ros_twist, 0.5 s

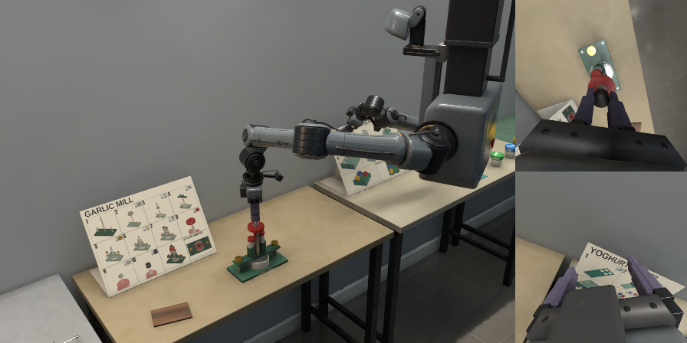R 514 -337 1140, 71 -40 -58, -3 -84 54, 94. L 564 342 1030, 0 0 -100, -57 82 0, 27. Base. Camera -252 1641 1919, 47 -77 -43, -86 -51 -4

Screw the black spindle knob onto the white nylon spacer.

right_twist: {linear: {x: 0.000, y: 0.000, z: 0.000}, angular: {x: 0.00, y: 0.00, z: 0.00}}
right_gripper: {position: 0.094}
left_twist: {linear: {x: 0.000, y: 0.000, z: -0.008}, angular: {x: 0.00, y: 0.00, z: 0.00}}
left_gripper: {position: 0.000}
cmd_vel: {linear: {x: 0.000, y: 0.000}, angular: {z: 0.000}}
